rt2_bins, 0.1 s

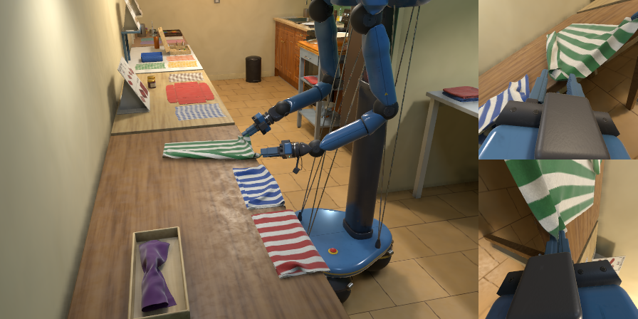R 462 -149 822, 85 0 -53, 53 0 85, 5. L 430 101 829, 92 -36 -15, -37 -73 -58, 40. Base. Camera 846 1639 1540, -18 -89 -42, -98 20 -2

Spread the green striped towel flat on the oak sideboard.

0 128 128 128 128 128 128 255 124 131 131 133 126 128 147 128 128 128
